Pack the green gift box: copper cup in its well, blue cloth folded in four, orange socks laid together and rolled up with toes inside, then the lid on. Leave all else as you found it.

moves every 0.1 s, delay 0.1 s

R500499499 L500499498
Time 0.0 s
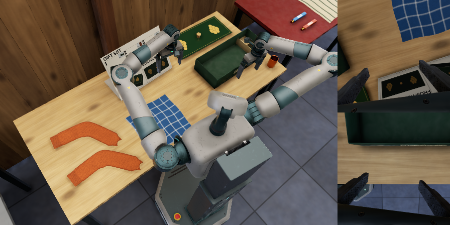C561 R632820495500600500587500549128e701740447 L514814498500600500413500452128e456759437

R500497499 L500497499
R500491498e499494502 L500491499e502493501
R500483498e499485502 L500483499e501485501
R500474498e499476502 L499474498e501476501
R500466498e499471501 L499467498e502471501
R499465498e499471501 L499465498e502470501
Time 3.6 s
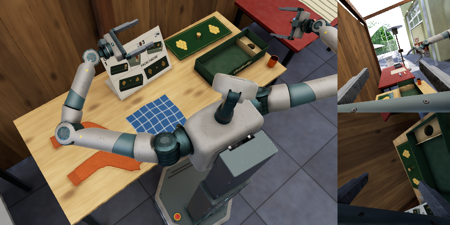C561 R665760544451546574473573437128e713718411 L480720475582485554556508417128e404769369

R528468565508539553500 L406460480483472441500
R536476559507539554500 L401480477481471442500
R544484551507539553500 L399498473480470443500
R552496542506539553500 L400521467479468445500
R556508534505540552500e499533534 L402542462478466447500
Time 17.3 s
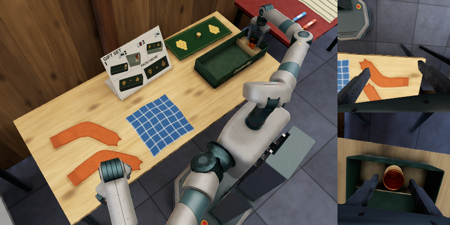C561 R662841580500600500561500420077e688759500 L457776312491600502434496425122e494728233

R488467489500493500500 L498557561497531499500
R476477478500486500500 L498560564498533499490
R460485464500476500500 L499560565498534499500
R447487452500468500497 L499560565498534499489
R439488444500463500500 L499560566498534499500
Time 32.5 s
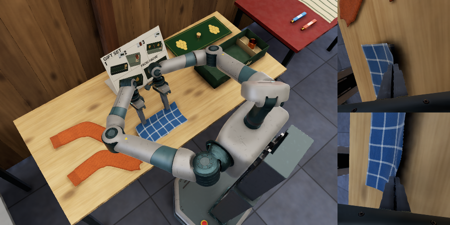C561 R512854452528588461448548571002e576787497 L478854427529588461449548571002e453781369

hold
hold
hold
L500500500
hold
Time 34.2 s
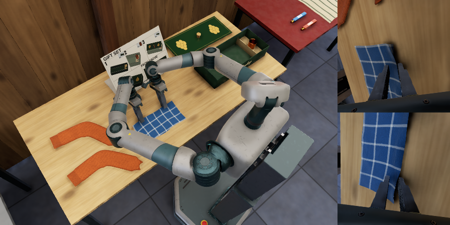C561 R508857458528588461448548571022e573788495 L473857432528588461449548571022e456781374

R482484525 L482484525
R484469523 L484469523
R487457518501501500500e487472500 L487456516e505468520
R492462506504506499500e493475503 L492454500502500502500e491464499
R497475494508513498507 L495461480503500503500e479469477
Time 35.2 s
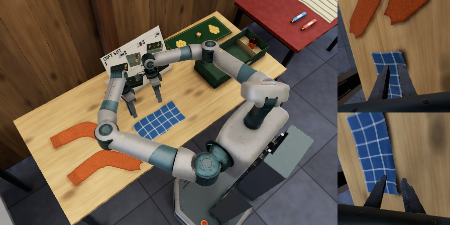C561 R500843459522593470479534591045e569777496 L465832424522592469446538575022e447764364

R502497468517539498509 L499456430507500505500
R502497467516540499500 L499456430507500505500
R502497467516540500508 L499456430507500506500
R501496467515540502500e489492493 L499457430507500506500e499477419
R501496468514541503506 L499456430507500506500
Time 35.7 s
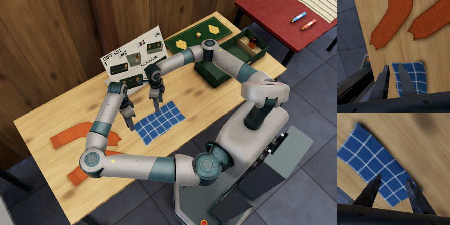C561 R500842446511598484531511594062e569774496 L463815397515597479444525579022e439755331

R501495468513541504500 L499456431507500505500
R502496469511540505500 L500456431507500505500
R502496474509534504500 L499456431507500505500
R501497480507527504500 L499456431507500506500
R501498488504517503500 L499456431507500506500
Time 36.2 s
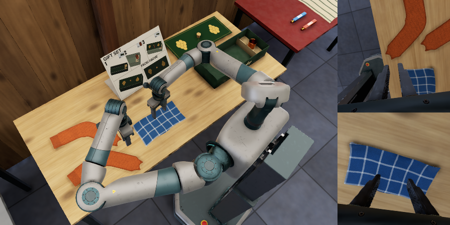C561 R500841434502600498574500568068e563772493 L462799370507599490442512581022e442747298

L499457433507500506500
R502499498 L500463443506500505500
L501471456505500504500
L501481473
L501490486
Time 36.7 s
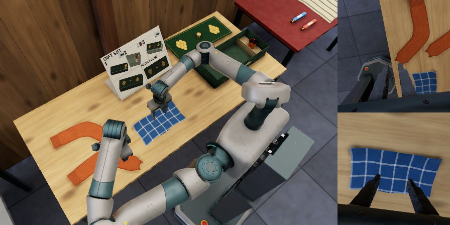C561 R500840432500600501581500559068e561773491 L461784347500600500442500581022e454745269

hold
hold
hold
hold
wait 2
L502498501
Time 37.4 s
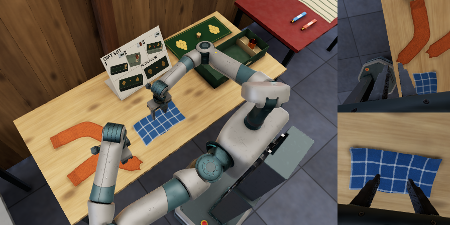C561 R500840432500600500581500559068e561773491 L460783345500600500442500581022e456745266

hold
hold
hold
R502517499
R503535497500499500500
R503551497e502529493
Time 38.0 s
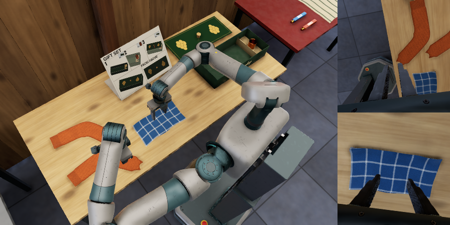C561 R500841432500600500581500559068e561773491 L461783345500600500442500581022e456745266

R503554497500498500500e502530492
R502543499
R502529499
R501514500
hold
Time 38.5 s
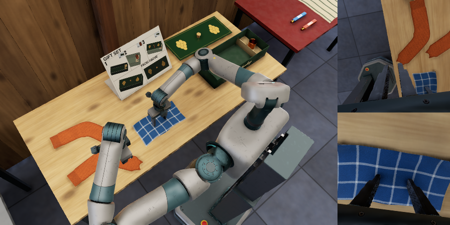C561 R500859431500600500580500561068e562783489 L461783345500600500442500581022e456745266

hold
L501499500
R502502500500500500490
R502502500499500500490
R502502500500500500490
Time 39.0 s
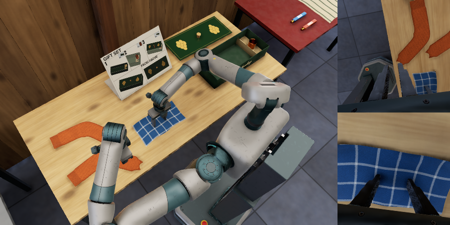C561 R500860431500600500580500561060e562784488 L461783345500600500442500581022e456745266

hold
hold
hold
R502502500499500500490
R502502500499500500490
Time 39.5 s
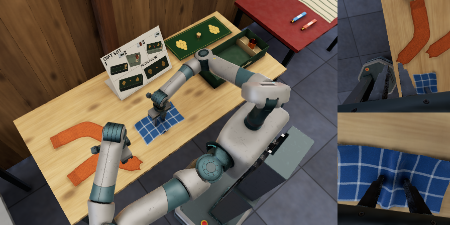C561 R500860431500600500580500561041e562784488 L461783345500600500442500581022e456745266

R502502500500500500492
hold
hold
hold
R502502500500500500490
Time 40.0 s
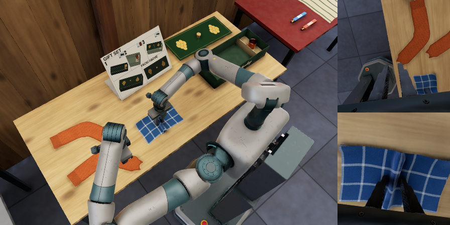C561 R500860431500600500579500561033e562784488 L461783345500600500442500581022e456745266

R502502500499500500490
R502502500500500500493
hold
hold
hold
R502502500500500499491
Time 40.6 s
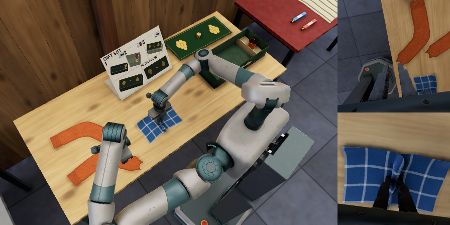C561 R500860431500600500579500561017e562784489 L461782345500600500442500581022e456745266

R502502500499500499491
R502502500499500500495
hold
R502502501500500500500
hold
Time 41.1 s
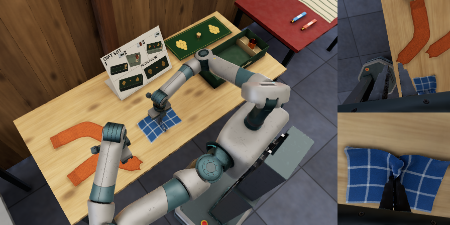C561 R500860431500600500579500561002e563784489 L461783345500600500442500581022e456745266

hold
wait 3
R502489501
R502473501
R501451500
R502434500e494461507
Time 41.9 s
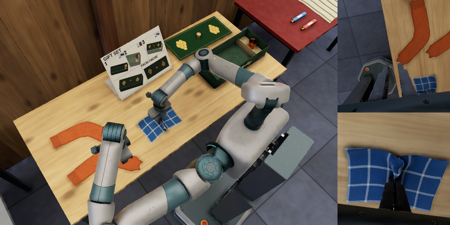C561 R500858431500600500580500561002e563783489 L460783345500600500442500581022e456745266

R505424503e495455508
R509422507e501453512
R518425516e510454517
R526430525
R537439534
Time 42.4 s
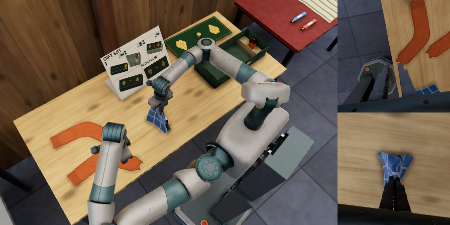C561 R502830433500600500579500561002e563766493 L460783345500600500442500581022e456745266

R544447540
R549454545
R551457548
R551459549
R552460549e563474527
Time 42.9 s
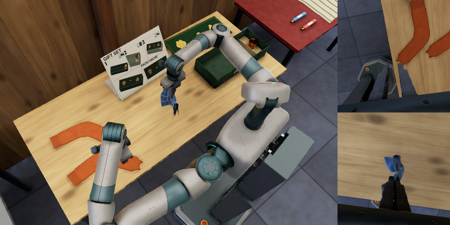C561 R518809448499600500579501561002e580754506 L461782345500600500442500581022e456745266

R553461550e569465524
R554463550e572465520
R555467551
R556474552
R557481554
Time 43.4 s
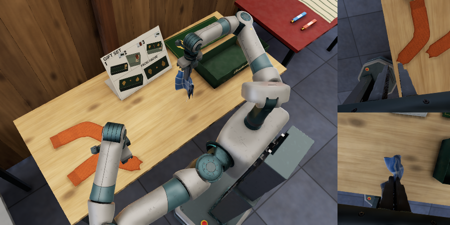C561 R539794468500600500579500561002e608742515 L461782345500600500442500581022e456745266

R558488556
R559493556
R560497556
R560498556
R559499556
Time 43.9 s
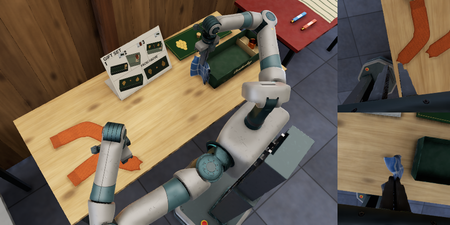C561 R562789489500600499579501561002e639743517 L461782345500600500442500581022e456745266

R559500556e567506486
R559500556
R559500556
R560500556
R559501556
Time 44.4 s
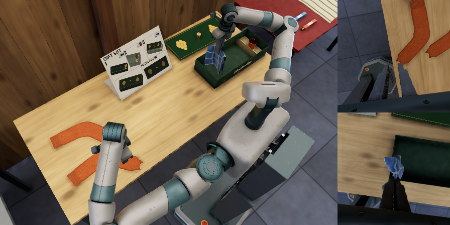C561 R585789511500600499579501561002e667746511 L461782345500600500442500581022e456745266

R559502556
R559504556
R559505556
R559507555
R559508555
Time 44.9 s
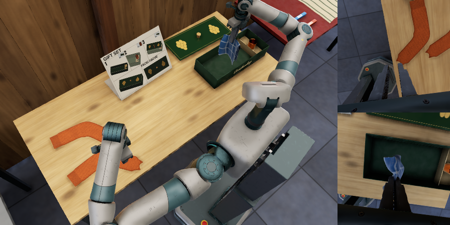C561 R608791533500600499579501561002e683749503 L461782346500600500442500581022e456745266

R558509556
R558509556
R558509556
R556509554
R548507546
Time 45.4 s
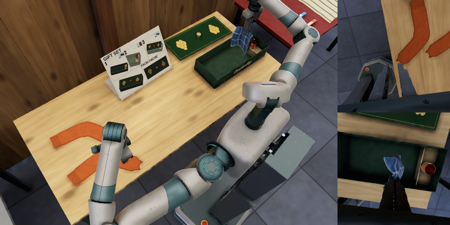C561 R632794555500600498579501561002e691750499 L461782346500600500442500581022e456745266

R537505535
R523503522
hold
hold
hold
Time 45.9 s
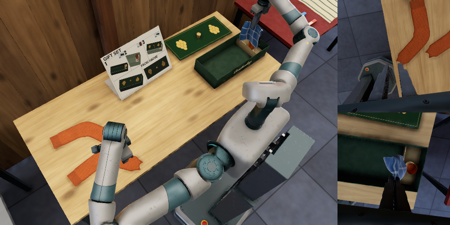C561 R646797568500600499580500561002e690751499 L461782346500600500442500581022e456745266

hold
hold
hold
R499498498
R498498498
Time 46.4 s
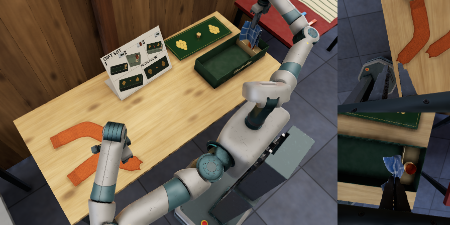C561 R646797568500600500579500561002e690751499 L461782346500600500442500581022e456745266

hold
hold
hold
hold
hold
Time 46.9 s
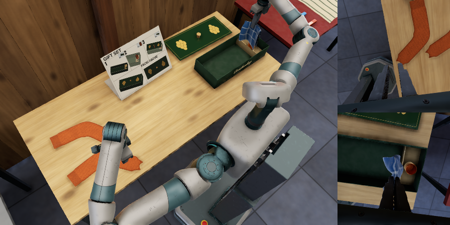C561 R646797568500600500579500561002e690751499 L461782346500600500442500581022e456745266

hold
hold
hold
hold
hold
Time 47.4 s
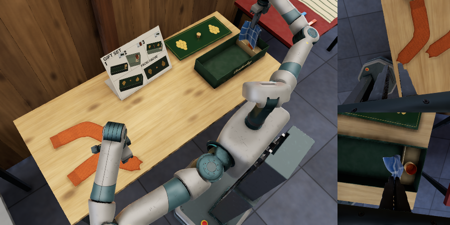C561 R646797568500600500579500561002e690751499 L461782346500600500442500581022e456745266

hold
hold
R500510498
R500522498
R500539497
R499550497501500501500
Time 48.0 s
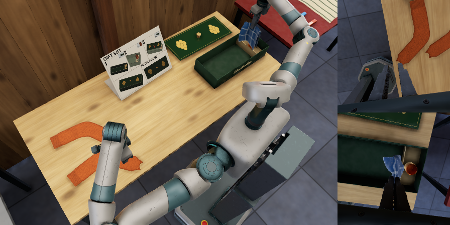C561 R646799568501600499579500561002e690751499 L461782346500600500442500581022e456745266

R499559497
R498561496502500500500
R490557490505500496500
R482551484508500491500
R475545479511500487500e493505506
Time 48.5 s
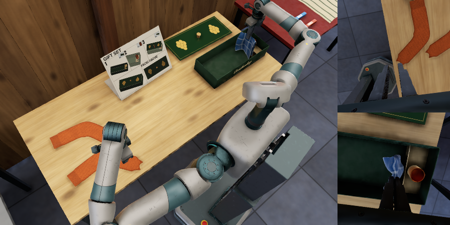C561 R645822567502600501580498561002e693754497 L461782346500600500442500581022e456745266

R471542476512500485500e487507510
R469540474513500484500e479508514
R468538473513500484500
R467536472513500484500
R466535472513500485500
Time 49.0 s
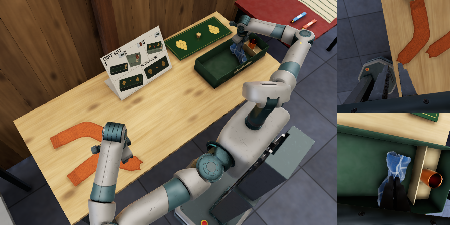C561 R633839559522596517577472558002e688757500 L461782346500600500442500581022e456745266

R465534471510500488500
R465532471508500491500
R470526474
R477519480
R486511487
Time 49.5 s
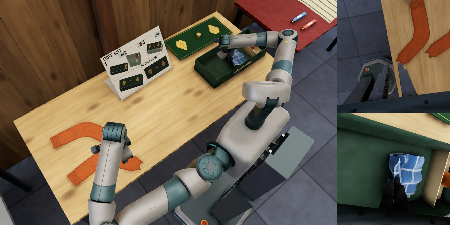C561 R620853548537588529570453553002e672765508 L461782346500600500442500581022e456745266

R493505493
R497502497500500500500
hold
R500499499
hold
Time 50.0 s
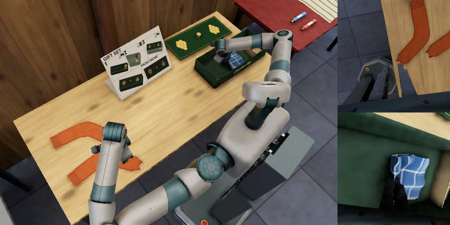C561 R616856545538588529570452553002e669767509 L461782345500600500442500581022e456745266

R501499499500500500519
R500498498
R498498497
hold
hold
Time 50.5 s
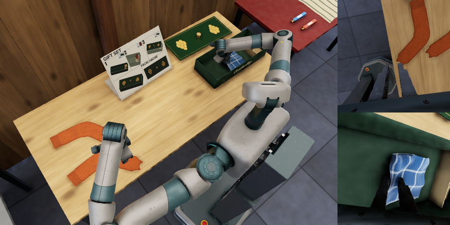C561 R616855545538588529570452553021e669767509 L461782346500600500442500581022e456745266

hold
hold
hold
hold
R501499500
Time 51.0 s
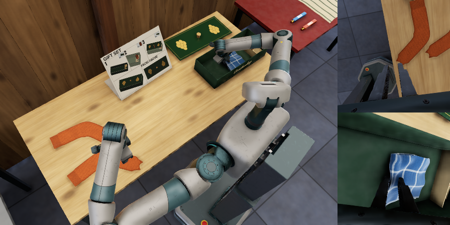C561 R615855544538588529570452553021e668767510 L461782346500600500442500581022e456745266

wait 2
R494498494
R486496487
R478491481
R475484479e479498507
R477469481
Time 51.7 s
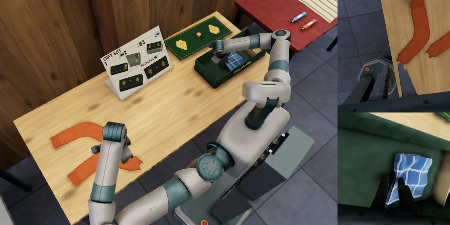C561 R611854541538588529570452553021e666767510 L461782346500600500442500581022e456745266

R480456483
R479454482500502502500
R474459478500504504503
R462462471499508506500
R451459463499510508506e464490510
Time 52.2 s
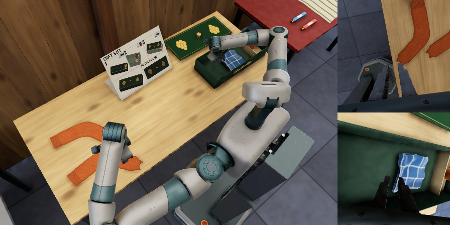C561 R601839534536589529573454551025e661764512 L461782345500600500442500581022e456745266

R443456458499512510500e455480511
R440455454499513510503e449466511
R438459452498513510500e444458509 Le499500501
R436465450498514510504e440464506
R433474448498514510500e437477503
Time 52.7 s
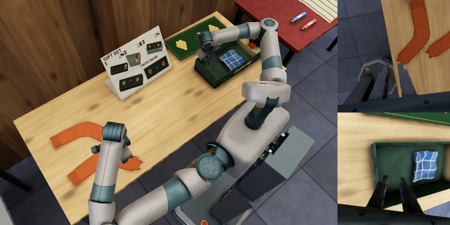C561 R577823517528593523585465539035e644755517 L461782345500600500442500581022e456745266

R431483447497514510504e434488500 Le500499501
R430491446497514510500e431497496
R429496446497514510503e431502493
R429502445496514510500e430505489
R429507445496514510504e432507486
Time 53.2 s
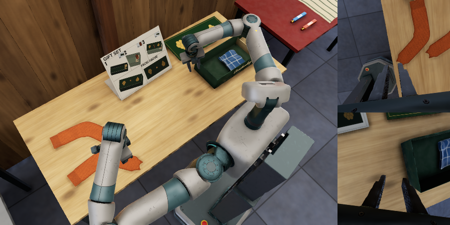C561 R549817497520597516595477522041e618749517 L461782345500600500442500581022e456745266

R431515446496514509500
R432523448496514509504
R435533450496514509500
R437540452495514509500
R439545453495514509500
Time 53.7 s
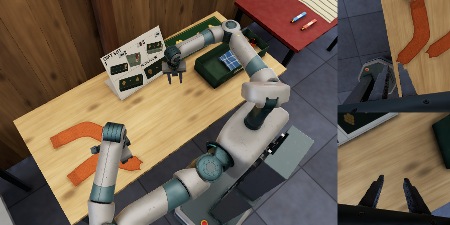C561 R521825477511599508599489503049e592754511 L460783345500600500442500581022e456745266

R441546455495514509500e456536474
R451540462496512508500e463530476
R462531471497509506500
R477519483498506505500
R489510491
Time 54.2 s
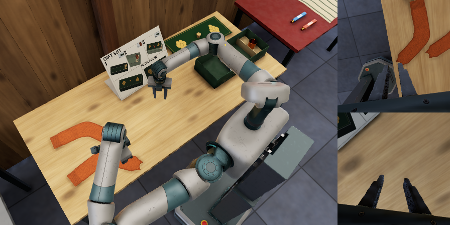C561 R500841462502600501599498487049e575766502 L460783345500600500442500581022e456745266

hold
hold
hold
hold
B500502499
B499507498
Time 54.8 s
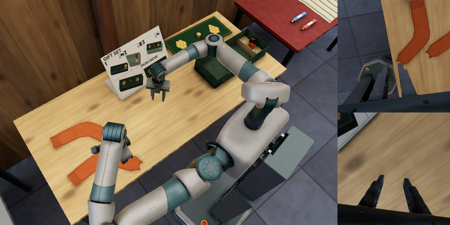C561 R498843461500600501599500485049e573769501 L461783345500600500442500581022e456745266

B499514495
B498522493
B498529490
B498536488
B497542486
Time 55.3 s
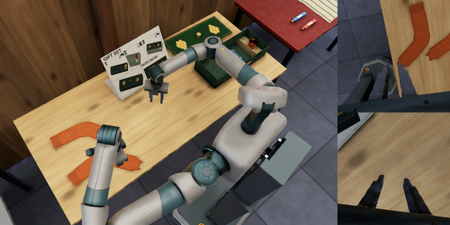C561 R495843456500600500599500483049e571769494 L455782342500600500444500583022e449745262

B497548484
B497553482
B496557481
B496561480
B496564478
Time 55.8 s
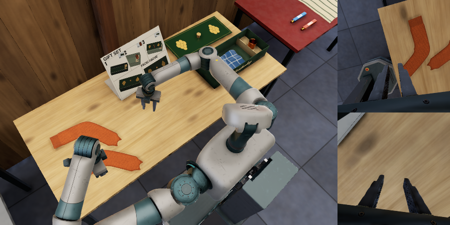C561 R484843442500600500597500477049e562769476 L437782331500600500449500586022e426745252

B496567477
B496568477
B496568477
B496567478
B496566478
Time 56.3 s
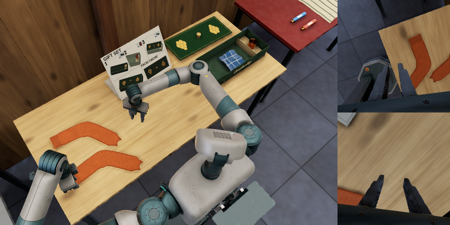C561 R468843425500600501595500469049e548769452 L411783317500600500456500590022e394745240

B496564478
B497561479
B497557481
B497553482
B496548484
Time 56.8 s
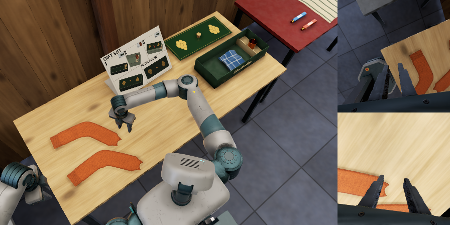C561 R451843410500600501592500462049e534769430 L386783307500600500464500593022e362745232

B497542486
B497535488
B498529490
B499522493
B499515495
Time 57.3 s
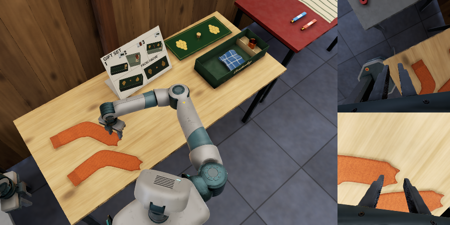C561 R440843401500600501590500457049e524769417 L370783302500600500468500595022e342745228

hold
hold
hold
hold
hold
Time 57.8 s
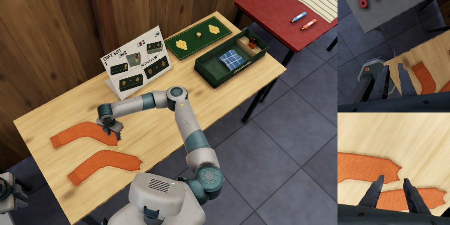C561 R438843400500600500590500456049e522769415 L367782301500600500469500595022e339745227

hold
hold
hold
hold
L500507512500493500500
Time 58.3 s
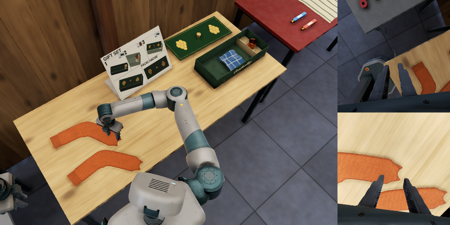C561 R438843400500600501590500456049e521769415 L367783301500600500469500595022e339745227

L496516526500485500503
L493529546500475500500
L490537561500468500503
L489543570500463500500
L489545574500460501503
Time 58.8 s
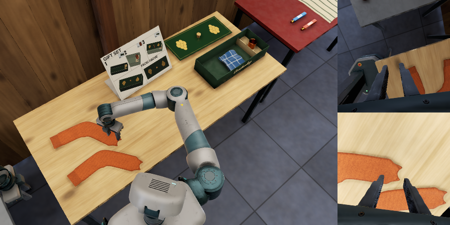C561 R438843400500600501590500456049e521769415 L365790312501600500449500586028e337746236

L489547574500459501500e495510566
L489547575501458501503
L488547575501458501500
L487547576501459501504
L487547576501459501500
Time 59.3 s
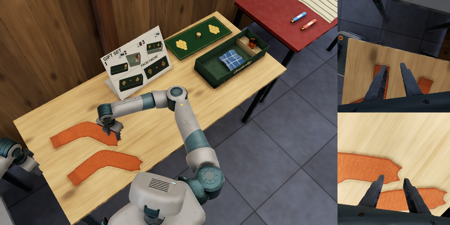C561 R438843400500600501590500456049e521769415 L361808342501600499412501547034e335750262

L488547576501459501503
L488547576501458501500
L488547576501458502500e521521569
L488547576501459502500
L488545574501460502500
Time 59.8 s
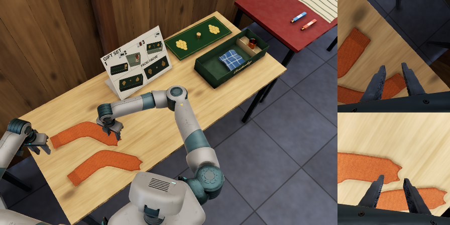C561 R438843400500600501590500456049e521769415 L356827372501600499400501492041e340759288

L490538563501466501500
L493529549502473501503
L496517530502483501500
L498508515
L499502505501496501500
